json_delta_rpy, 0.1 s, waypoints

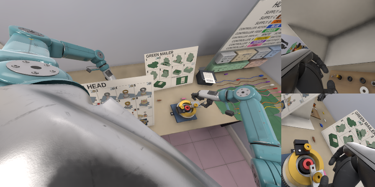R 518 -71 140, 0 0 -100, 12 99 0, 19, tips 17 23 106, 17 71 107, 6 43 74. L 282 460 106, 0 0 -100, 4 100 0, 11, tips 17 -28 107, 18 -66 107, 6 -44 74. Base. Head 39 58. Camera 86 43 674, 41 33 -85, 63 -78 0

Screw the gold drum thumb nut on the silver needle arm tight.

{"right": {"position": {"x": -0.8, "y": -1.7, "z": -4.0}, "rotation": {"roll": 0.0, "pitch": 0.0, "yaw": -0.5}, "thumb": {"thumb_x": 0.1, "thumb_y": -0.1, "thumb_z": 0.0}, "index": {"index_x": 0.0, "index_y": 0.1, "index_z": -0.2}, "middle": {"middle_x": 0.0, "middle_y": 0.0, "middle_z": 0.1}}, "left": {"position": {"x": -0.1, "y": -0.1, "z": 0.0}, "thumb": {"thumb_x": 0.0, "thumb_y": 0.1, "thumb_z": 0.0}, "index": {"index_x": -0.1, "index_y": -0.4, "index_z": 0.1}, "middle": {"middle_x": 0.1, "middle_y": -0.1, "middle_z": -1.3}}, "base": {"forward": -0.1, "left": 0.1, "turn_left": 0.0}}
